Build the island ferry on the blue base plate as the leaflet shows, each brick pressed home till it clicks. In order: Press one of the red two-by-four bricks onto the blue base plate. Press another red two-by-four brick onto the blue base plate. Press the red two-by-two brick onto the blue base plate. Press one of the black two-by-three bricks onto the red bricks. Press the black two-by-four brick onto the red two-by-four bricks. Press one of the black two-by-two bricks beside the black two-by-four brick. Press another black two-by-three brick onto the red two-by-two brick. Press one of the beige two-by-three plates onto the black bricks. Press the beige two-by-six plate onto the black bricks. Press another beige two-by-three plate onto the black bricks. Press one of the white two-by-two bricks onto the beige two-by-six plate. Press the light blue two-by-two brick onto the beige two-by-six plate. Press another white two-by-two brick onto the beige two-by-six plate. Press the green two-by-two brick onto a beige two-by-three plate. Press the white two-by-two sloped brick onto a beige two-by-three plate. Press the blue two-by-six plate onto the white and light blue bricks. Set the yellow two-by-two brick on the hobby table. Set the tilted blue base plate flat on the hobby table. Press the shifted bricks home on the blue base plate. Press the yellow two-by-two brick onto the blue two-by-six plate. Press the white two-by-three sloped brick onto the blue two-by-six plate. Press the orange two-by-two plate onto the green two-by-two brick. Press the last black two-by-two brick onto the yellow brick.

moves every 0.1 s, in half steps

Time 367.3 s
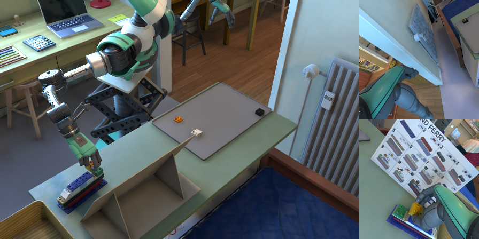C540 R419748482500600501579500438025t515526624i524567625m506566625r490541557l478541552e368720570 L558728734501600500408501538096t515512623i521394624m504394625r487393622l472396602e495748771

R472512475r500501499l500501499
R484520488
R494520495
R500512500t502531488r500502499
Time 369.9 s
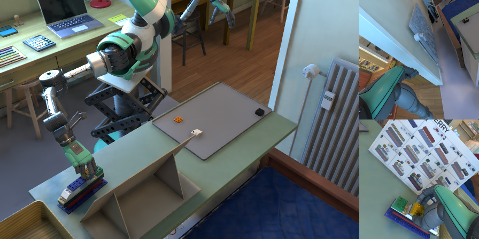C540 R415756481500600498579499439025t514526624i523566624m504566624r490543556l478542551e367722571 L558728735501600500407501538096t515512623i521394624m504394625r487393622l472396602e495748771

Rt506541481i498480493m501481492
hold
hold
hold
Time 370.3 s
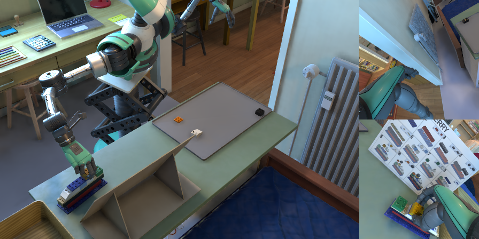C540 R415756480500600499579499438025t515526624i523566625m506566624r490543556l478542551e367722571 L558728734501600500408501538096t515512623i521394624m504394625r487393622l472396602e495748771

Rt503532488i499484495m500485494
R498500501t501512497i500495498m500495498
Rt500499500i500501500m500501500
Rt500499500i499501500
R500498500t500499500i499502500m500502500
R500494500t500499500i500502500m500502500
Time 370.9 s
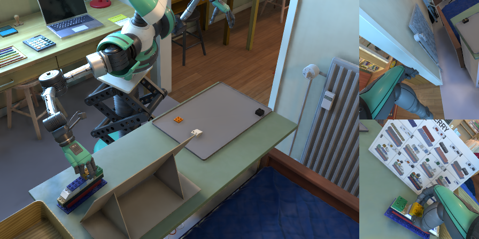C540 R415756480500600499579500438030t515523624i523568625m506568624r490543556l478542551e367722571 L558728734501600500408501538096t515512623i521394624m504394625r487393622l472396602e495748771

R500480500t500494499i500506500m500506500r500499501l500499501
R504466505t500493500i501507501m500507501r500499502
R515460527t500496500i501505501m500505501r500498506l501498505
R525462553502494499500i501501500r500499504l501499503
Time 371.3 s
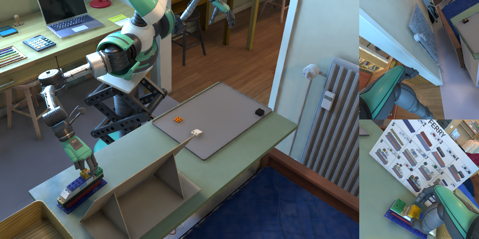C540 R416750483500600499579500438043t515517624i523575626m506575625r490542558l478540553e367720572 L558728734501600500408501538096t515512623i521394624m504394625r487393622l472396602e495748771

R532474572502482499500t500501500r500497504l500500504
R537490581500472500500t500501500r500499505l500499504
R533500574500466500500t500501500i500501500e491518524
R527504561502462499500l501499503
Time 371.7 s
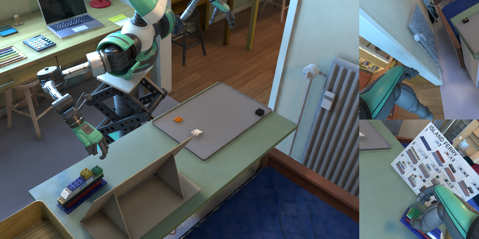C540 R423747498500600499589500453041t515518624i524574625m506575625r490540564l478539558e363722578 L558728734501600500408501538096t515512623i521394624m504394625r487393622l472396602e495748771

R524506551502460499500
R523506547502460499500r500500501
R520506546502462499500
R520506546502462499500
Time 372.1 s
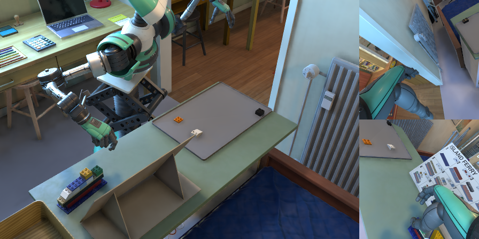C540 R428748509500600499598500481041t515518624i524575625m506575625r490540566l479539559e363724579 L558728734501600500408501538096t515512623i521394624m504394625r487393622l472396602e495748771

R523506547502462499500
R523506547502462499500
R520506546502462499500
R520506546502462499500e505512494
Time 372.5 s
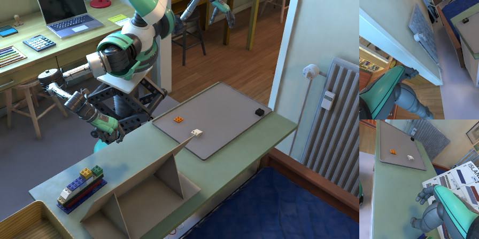C540 R433750519500600500600500510041t515518624i524575625m506575625r490540566l479539559e364725579 L558728734501600500408501538096t515512623i521394624m504394625r487393622l472396602e495748771

R522504545500464500500
R522504545500464500500
R521506548502462499500
R521506548502462499500
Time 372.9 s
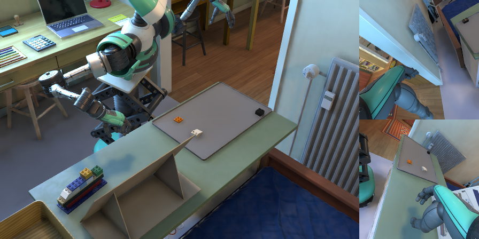C540 R437751529500600499593500537041t515518624i524575625m506575625r490540566l479539559e364726577 L558728734501600500408501538096t515512623i521394624m504394625r487393622l472396602e495748771

R522506545502462499500
R520504546500462500500e510504484
R520504546500464500500e512506484
R523506547502464499500
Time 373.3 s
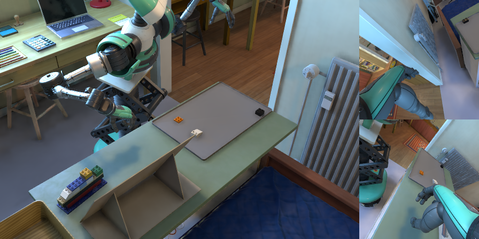C540 R442752539500600499579500561041t515518624i524575625m506575625r490540566l479539559e366727575 L558728734501600500408501538096t515512623i521394624m504394625r487393622l472396602e495748771

R521506548502462501500
R520504546500462500500
R520506546500464500500
R523506547502464499500
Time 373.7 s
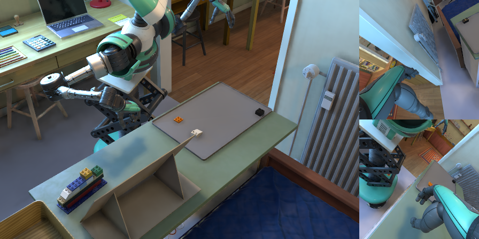C540 R447753550500600499559501581041t515518624i524575625m506575625r490540566l479539559e368726571 L558728734501600500408501538096t515512623i521394624m504394625r487393622l472396602e496748771

R524506545502462499500
R527506542502462499500e524494463
R531506541500462500500e531496463
R533506538500462500500
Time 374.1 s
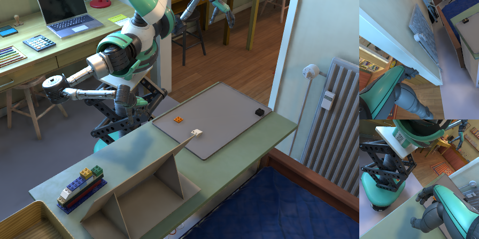C540 R453755559500600500534500594041t515518624i524575625m506575625r490540566l479539559e373724563 L558728734501600500407501538096t515512623i521394624m504394625r487393622l472396602e495748771

R534506536500464500500
R539506532502464499500
R544508528502462499500
R547508523500462500500
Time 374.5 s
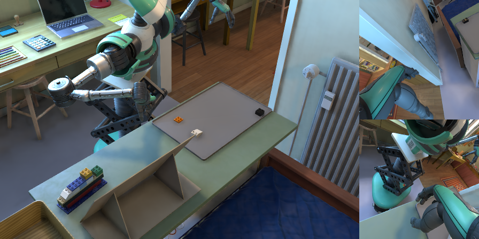C540 R461756566500600500506500600041t515518624i524575625m506575625r490540566l479539559e383720553 L558728734501600500408501538096t515512623i521394624m504394625r487393622l472396602e495748771

R547508517500464500500
R548506513502464499500
R549506508502462499500
R551506501499462498500
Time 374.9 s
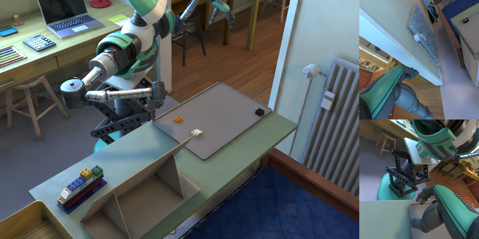C540 R472758569499600500478499598041t515518624i524575625m506575625r490540566l479539559e399714542 L558728734501600500408501538096t515512623i521394624m504394625r487393622l472396602e495748771

R551506497499464498500
R551506495500464500500
R550506491500462500500
R549506489499462498500
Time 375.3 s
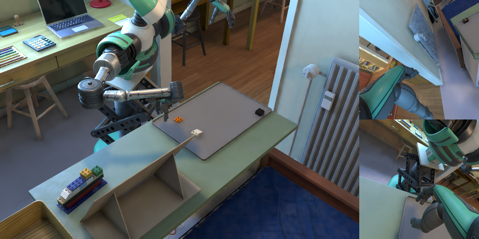C540 R483759568499600500452500588041t515518624i524575625m506575625r490540566l479539559e417709537 L558728734501600500408501538096t515512623i521394624m504394625r487393622l472396602e495748771

R552506486499462498500
R556506485500464500500e585482499
R568508481500464500500e592478505
R581510477499466498500e596480513
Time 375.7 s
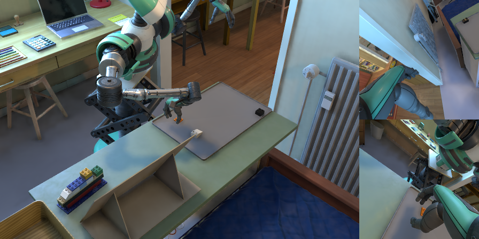C540 R496761564500600500430499571041t515518624i524575625m506575625r490540566l479539559e436706537 L558728734501600500408501538096t515512623i521394624m504394625r487393622l472396602e495748771

R587510476499476498500
R583510477498488499500
R571508480
R558506484
